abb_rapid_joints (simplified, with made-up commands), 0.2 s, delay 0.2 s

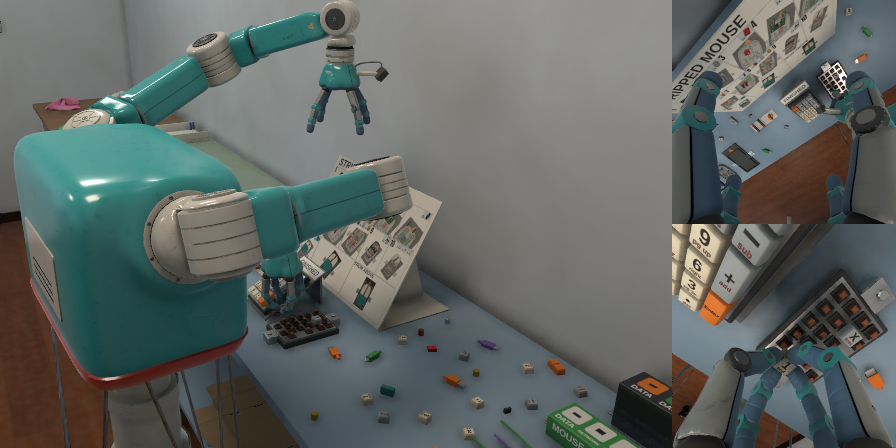R joints 93 10 -95 95 -93 68 18, 323 56 60, 0 0 -100, -9 -100 0, 12, tips 0 -12 123, 13 0 122, 0 14 123, -13 0 123. L joints 110 39 -72 65 -71 106 -37, 513 127 406, 0 0 -100, 0 -100 0, 126, tips 0 73 123, 73 0 123, 0 -73 123, -73 0 123. Torso joints 438. Base. Camera -262 -961 702, 54 76 -37, 82 -57 1
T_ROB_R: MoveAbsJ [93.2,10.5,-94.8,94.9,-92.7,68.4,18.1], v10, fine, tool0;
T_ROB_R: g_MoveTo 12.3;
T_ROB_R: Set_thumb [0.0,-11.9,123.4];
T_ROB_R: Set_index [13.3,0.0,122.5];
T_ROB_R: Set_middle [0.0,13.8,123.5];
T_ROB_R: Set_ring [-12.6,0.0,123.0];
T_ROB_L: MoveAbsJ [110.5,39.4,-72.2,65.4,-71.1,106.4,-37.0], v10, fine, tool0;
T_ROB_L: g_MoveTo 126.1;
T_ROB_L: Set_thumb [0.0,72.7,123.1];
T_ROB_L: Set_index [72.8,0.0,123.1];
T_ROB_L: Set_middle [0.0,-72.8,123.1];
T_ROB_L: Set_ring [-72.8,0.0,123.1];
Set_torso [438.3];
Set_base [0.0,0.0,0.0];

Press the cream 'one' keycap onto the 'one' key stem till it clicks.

T_ROB_R: MoveAbsJ [91.1,8.9,-96.7,92.6,-94.7,66.8,17.6], v50, fine, tool0;
T_ROB_R: g_MoveTo 0.0;
T_ROB_R: Set_thumb [0.0,-5.8,120.3];
T_ROB_R: Set_index [7.4,0.0,119.7];
T_ROB_R: Set_middle [0.0,5.2,119.5];
T_ROB_R: Set_ring [-4.9,0.0,119.3];
Set_base [0.2,0.0,0.0];
